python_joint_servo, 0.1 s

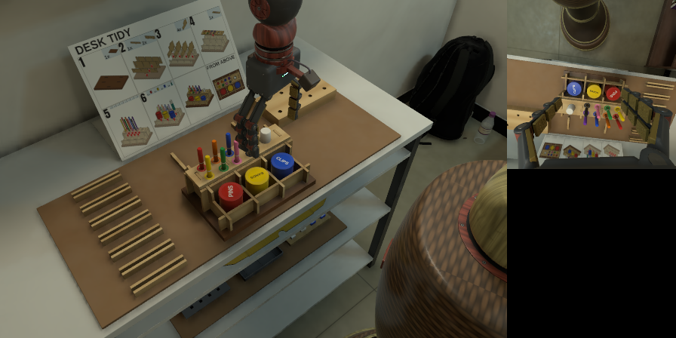R joints 6 3 38 105 0 34 5, 486 -48 1008, 0 0 -100, 20 98 0, 119. Torso joints 309. Base. Camera 182 521 1604, 35 -58 -74, -86 -51 -1
arm.servo_j([0.108, 0.047, 0.664, 1.836, -0.003, 0.590, 0.094])
arm.gripper.move(0.119)
torso.move(0.309)
base.move(0.000, 0.000, 0.000)

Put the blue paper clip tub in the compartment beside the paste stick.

arm.servo_j([0.107, 0.046, 0.661, 1.835, 0.004, 0.598, 0.089])
arm.gripper.move(0.132)
